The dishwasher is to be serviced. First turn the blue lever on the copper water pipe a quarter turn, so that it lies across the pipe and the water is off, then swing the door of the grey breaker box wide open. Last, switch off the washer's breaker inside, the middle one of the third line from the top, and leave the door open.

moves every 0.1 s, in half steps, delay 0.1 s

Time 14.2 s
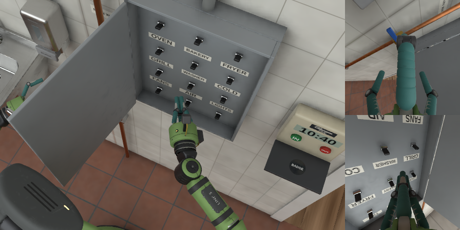C566 R512774385490505599414550489002e555777270 L400820412584500554499400500102e328768342

hold
hold
R511500519494506499500
R524500537486512500500
R537502559480516499500
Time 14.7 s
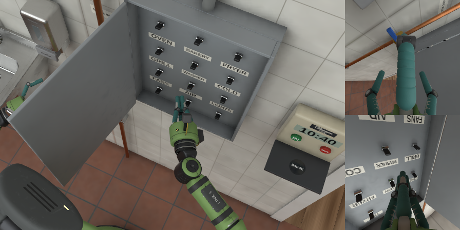C566 R514774387493508599414550490002e555776272 L400820412584500554499400500102e328768342

R543508570480516499500
R541514569484512498500
R533518560
R522524541
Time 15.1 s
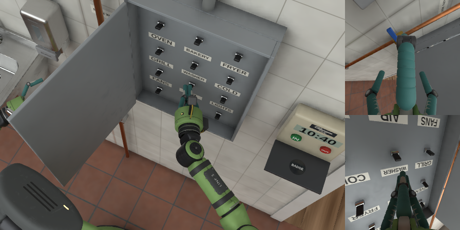C566 R520776398500517598413549492002e554772281 L400820412584500554499400500102e328768342

R512530525
R506534511
R503534504
R500530502
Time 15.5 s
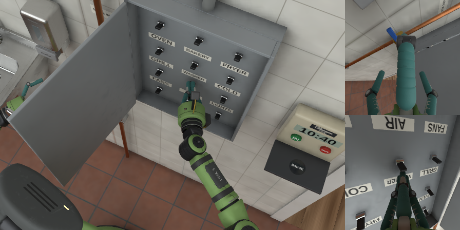C566 R521780402500517598413549492002e552774283 L400820412584500554499400500102e328768342

R500530502
hold
R500512498
R494500475
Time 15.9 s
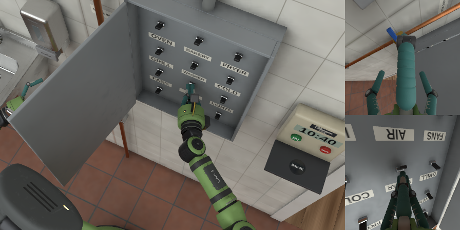C566 R521784402501518598413549492002e551777283 L400820412584500554499400500102e328768342

R488496447
R485492417504492499500
R488492395506482501540
R494494382510470502540
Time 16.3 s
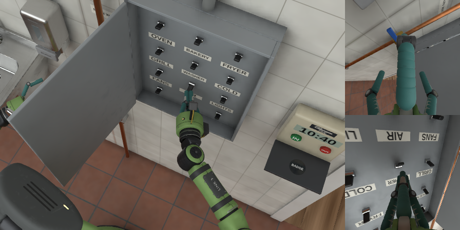C566 R519784391498516599414550490003e555776273 L400820412584499554499400500102e328768342

R498494379512464502540
R498496409510470500540
R496498448506480499540
R495500483502490500540
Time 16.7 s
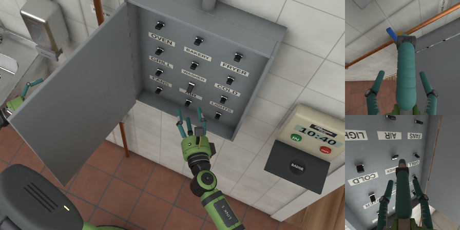C566 R520783375482511598416550479072e558772256 L400820412584499554499400500102e328768342

R498500498500496500530
hold
hold
hold
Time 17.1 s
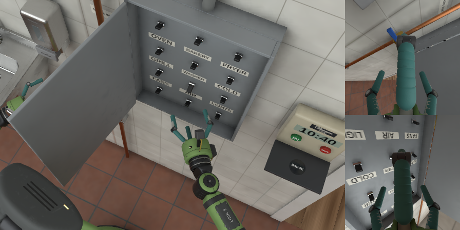C566 R519783375480511597416550477102e558771255 L400820412584500554499400500102e328768342

hold
hold
hold
hold
